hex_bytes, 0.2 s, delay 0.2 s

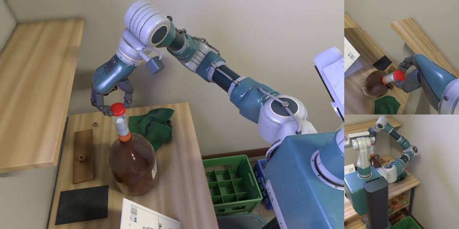R -145 439 384, 0 100 0, -93 0 -36, 30, tips 15 25 124, 25 69 125, 6 70 125, -10 42 56, -22 41 51. Base. Camera 1620, -1 78 63, 100 1 0

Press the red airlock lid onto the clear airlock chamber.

80C80A7FC7F57FA801D8A800800800800800800800800800800800800800800800800800800
